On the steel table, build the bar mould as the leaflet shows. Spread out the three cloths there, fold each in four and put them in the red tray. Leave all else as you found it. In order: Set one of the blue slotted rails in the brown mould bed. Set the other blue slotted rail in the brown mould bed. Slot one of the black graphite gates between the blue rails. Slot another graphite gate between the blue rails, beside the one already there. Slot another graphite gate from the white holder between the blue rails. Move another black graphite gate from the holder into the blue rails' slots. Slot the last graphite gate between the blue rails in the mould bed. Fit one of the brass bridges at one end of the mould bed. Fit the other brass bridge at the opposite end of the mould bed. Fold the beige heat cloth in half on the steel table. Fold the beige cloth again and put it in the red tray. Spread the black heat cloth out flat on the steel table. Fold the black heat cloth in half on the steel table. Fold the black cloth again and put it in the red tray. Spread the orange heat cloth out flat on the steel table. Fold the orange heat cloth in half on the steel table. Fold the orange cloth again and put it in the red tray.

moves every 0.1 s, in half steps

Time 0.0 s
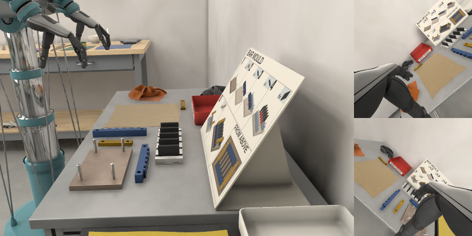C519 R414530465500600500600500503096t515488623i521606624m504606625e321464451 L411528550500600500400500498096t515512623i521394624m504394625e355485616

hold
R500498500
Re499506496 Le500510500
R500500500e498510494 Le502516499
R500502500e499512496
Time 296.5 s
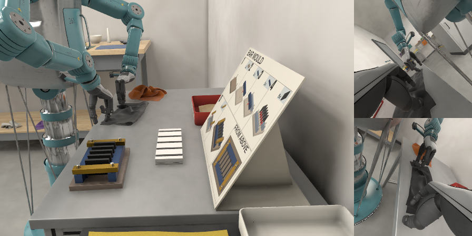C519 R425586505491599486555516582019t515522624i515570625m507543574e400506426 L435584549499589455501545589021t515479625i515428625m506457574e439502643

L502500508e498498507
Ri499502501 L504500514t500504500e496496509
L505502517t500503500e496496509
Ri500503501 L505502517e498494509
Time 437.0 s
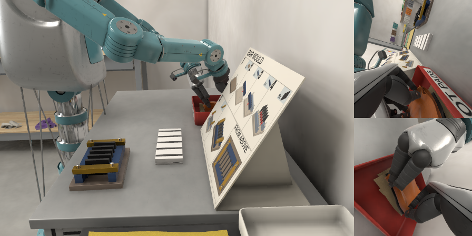C519 R542576509549586484506515599000t516536625i517550625m506545563e459515460 L520576509550585483507516598000t515462624i517448626m507455563e455520594

R500512492 L499510490
R500508494 L500506494498500501500i507533482
R501506496498500501500 L499504496498500501500e505494496
L499502498e506492500
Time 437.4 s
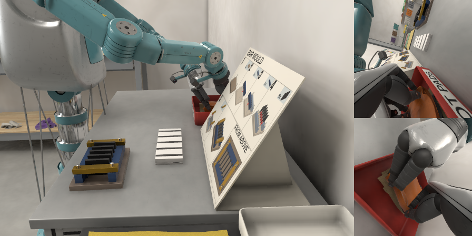C519 R542578508549585482507517598000t516536625i517550625m506545563e458515460 L520578508550585481508517598000t515462624i517449626m507455563e455520592

Lt504468485
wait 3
Li507533481
Rt503534484i506468482 Li507532482
R499500498502500499500t502525490i504478489m500499502 Lt502478490i504523489m500501503
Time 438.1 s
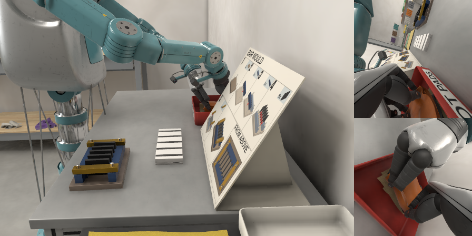C519 R542578508549585482507517598000t516536625i517550625m506545563e458515460 L520578508550585481508517598000t515462624i517448626m507455563e456519592

R501502498504498499500t500507497i500499498m500500506 L501502498502498499500t501496497i501502497m500502507e506492498
R501504496506496500500t499493499i498515500m500499510 L501504496506496500500t500509500i499487500m500501507e510486493
R500506494508496500500t499491500i498517500m500499509 L500504494511496501500t500511500i498485499m500500506
R500504494508498500500t499489500i498516499m500498504 L500504494509496502500t500513501i498484499e509486487
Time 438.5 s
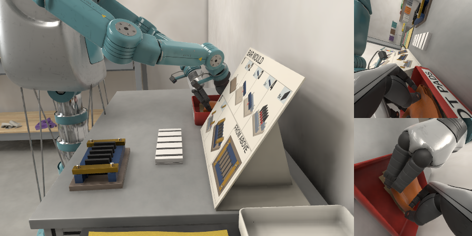C519 R542579507550586487505512599005t515532624i516561625m506544572e458516460 L520578507550586486506513599005t515468624i516439625m507456570e457517591

R500502494506498500500t500495500i499507500m500500502 L501504496506496500500t500506501i499494500
Ri500501500 L501502496t500501501m499500502e506488492
R499500496502498499500 L501500496502500499500t500499500i500502501m499500502e507488494
Rt501505500 L499498496e503492497
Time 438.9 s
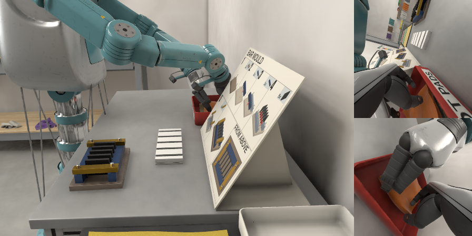C519 R542579507550586490504509599013t515527624i515568625m507543574e457516459 L520579506550586489504510599014t515473625i515432625m506456573e459515589

R501500496500500500500t501509499i501496499m500500498 L499500498m500500502
R501498498t501513497i501492498m500500497 L501498498
Rt500497501i500500501m500500501 L501498498
R499498498498502501500 L499498496
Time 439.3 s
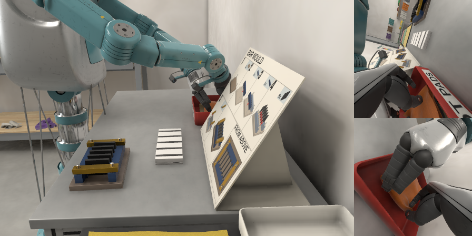C519 R542579506550586490504509599002t516536623i516563624m507543572e457516459 L520579506550586489504510599013t515473624i515433625m506457574e459514588

R501498496t499491502i499504501 L499498496498500501500
R501494496 L499496496
R499492496498500499500 L499492498498502499500
R499486496496502499500e503488487 L499486496496502499500
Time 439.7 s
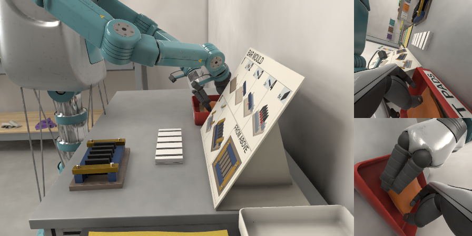C519 R542578505550586488505511599012t515527625i515566625m507543575e457516458 L520578505550586488505511599013t515473624i515433625m506457574e459514588

R499482496494504500500 L499482498496502499500
R499478496 L499478498496504501500
R498478499496502501500 L498476499496504501500
R495472504 L495472504496502501500
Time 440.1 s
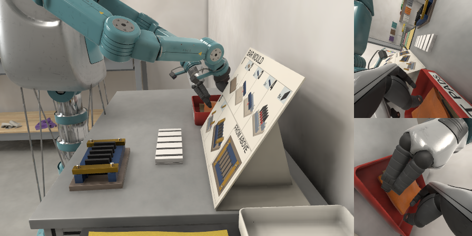C519 R542573504550585484507514599012t515527625i515566625m507543575e458513455 L520573504549586484507514599013t515473624i515433625m506457574e460513591

R489466513499500504500 L491468513499500502500
R486458523502498506500 L487460522502498506500
R483454530506498507500 L483454530506496507500
R484454531508496506500 L482452532508496506500
